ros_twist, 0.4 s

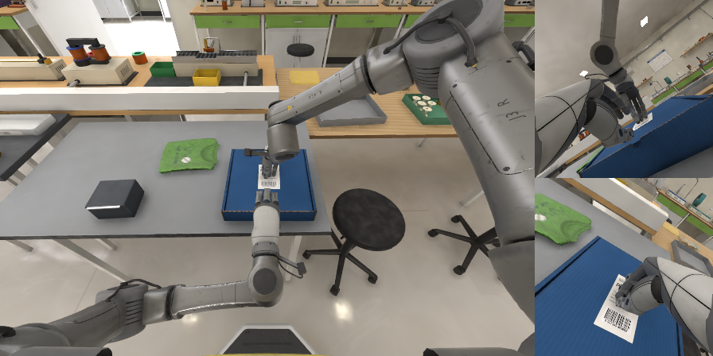R 632 4 74, -10 13 -99, 100 0 -10, 0, tips 18 45 134, 25 56 135, 6 52 133, -12 54 131. L 488 -7 99, 82 2 -57, -57 -1 -82, 27, tips 15 -29 134, 25 -72 135, 7 -72 135, -11 -73 132. Base. Head 0 49. Camera 132 0 624, 66 0 -75, 0 -100 0

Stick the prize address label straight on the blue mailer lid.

right_twist: {linear: {x: -0.005, y: -0.003, z: 0.023}, angular: {x: 0.00, y: 0.00, z: 0.00}}
right_gripper: {position: 0.000}
right_thumb: {thumb_x: 0.000, thumb_y: 0.000, thumb_z: 0.000}
right_index: {index_x: 0.000, index_y: 0.000, index_z: 0.000}
right_middle: {middle_x: 0.000, middle_y: 0.000, middle_z: 0.000}
right_ring: {ring_x: 0.000, ring_y: 0.000, ring_z: 0.000}
left_twist: {linear: {x: 0.001, y: 0.000, z: -0.001}, angular: {x: 0.00, y: 0.00, z: 0.00}}
left_gripper: {position: 0.027}
left_thumb: {thumb_x: 0.000, thumb_y: 0.000, thumb_z: 0.000}
left_index: {index_x: 0.000, index_y: 0.000, index_z: 0.000}
left_middle: {middle_x: 0.000, middle_y: 0.000, middle_z: 0.000}
left_ring: {ring_x: 0.000, ring_y: 0.000, ring_z: 0.000}
cmd_vel: {linear: {x: 0.000, y: 0.000}, angular: {z: 0.000}}
head: {pan: 0.00, tilt: 0.00}
